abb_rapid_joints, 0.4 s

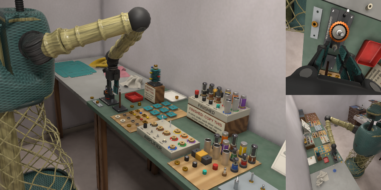R joints 115 37 44 130 88 54 -4, 533 -125 94, -1 0 -100, 100 -1 -1, 30. Torso joints 698. Base. Camera -321 -1737 819, 52 77 -38, 83 -55 2
MoveAbsJ [115.4,36.6,43.9,130.2,87.6,54.1,-3.7], vmax, fine, tool0;
g_MoveTo 30.0;
Set_torso [697.9];
Set_base [0.0,0.0,0.0];

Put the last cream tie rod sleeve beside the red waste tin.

MoveAbsJ [114.9,36.4,43.6,130.0,86.6,53.7,-3.2], vmax, fine, tool0;
